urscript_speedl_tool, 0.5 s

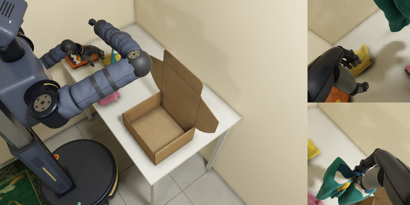R -157 855 950, 1 100 0, 67 0 74, 0, tips 14 39 124, 23 52 126, 4 52 126, -13 47 122, -28 49 109. L -332 1033 1042, 10 99 8, -74 13 -66, 50, tips 15 -14 124, 21 -80 125, 4 -79 125, -13 -80 121, -27 -82 109. Base. Camera 1933, 0 81 59, 100 0 0

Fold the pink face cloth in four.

speedl(in_tool([0.000, 0.000, 0.000, 0.00, 0.00, 0.00]), a=5) # right
rq_move(255) # right
set_thumb([0.000, 0.000, 0.000]) # right
set_index([0.000, 0.000, 0.000]) # right
set_middle([0.000, 0.000, 0.000]) # right
set_ring([0.000, 0.000, 0.000]) # right
set_little([0.000, 0.000, 0.000]) # right
speedl(in_tool([0.116, 0.069, 0.010, -0.11, -0.02, 0.07]), a=5) # left
rq_move(121) # left
set_thumb([0.000, 0.000, 0.000]) # left
set_index([0.000, 0.000, 0.000]) # left
set_middle([0.000, 0.000, 0.000]) # left
set_ring([0.000, 0.000, 0.000]) # left
set_little([0.000, 0.000, 0.000]) # left
set_base([0.000, 0.000, 0.000])
